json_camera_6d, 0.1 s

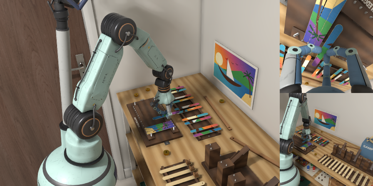R 131 110 1403, 10 84 54, -29 -49 82, 10, tips 0 -22 134, 7 5 133, -7 5 133. Base. Camera 1691, -10 -84 -54
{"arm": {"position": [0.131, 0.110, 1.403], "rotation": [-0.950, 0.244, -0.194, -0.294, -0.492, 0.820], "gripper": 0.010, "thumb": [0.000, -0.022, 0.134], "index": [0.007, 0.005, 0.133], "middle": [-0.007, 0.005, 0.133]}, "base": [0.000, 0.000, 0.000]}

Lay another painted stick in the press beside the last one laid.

{"arm": {"position": [0.092, 0.125, 1.396], "rotation": [-0.952, 0.236, -0.196, -0.291, -0.492, 0.821], "gripper": 0.000, "thumb": [0.000, -0.016, 0.131], "index": [0.003, 0.001, 0.130], "middle": [-0.003, 0.002, 0.130]}, "base": [0.000, 0.000, 0.000]}
